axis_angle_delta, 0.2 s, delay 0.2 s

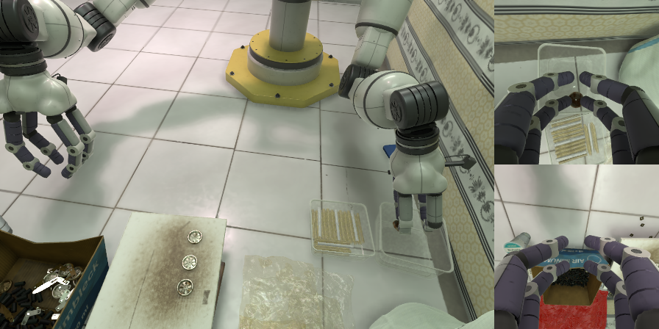R 914 -594 240, 24 1 -97, -4 100 0, 31, tips 29 -28 235, 29 28 235, -29 28 235, -29 -28 235. L 931 341 137, 24 32 -92, 96 -20 18, 8, tips 29 17 231, 29 -17 232, -29 -23 235, -29 21 235. Camera 1376 -85 806, -67 -4 -74, -8 100 2

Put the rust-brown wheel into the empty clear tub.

right position: 0.0 0.0 0.0; gripper: 3.1; thumb: 0.0 0.0 0.0; index: 0.0 0.0 0.1; middle: 0.0 0.0 0.0; ring: 0.0 0.0 0.0
left position: 0.3 0.5 -1.2; gripper: 0.0; thumb: 0.0 -2.5 -1.1; index: 0.0 3.4 -1.7; middle: 0.0 4.1 -2.1; ring: 0.0 -4.1 -2.1
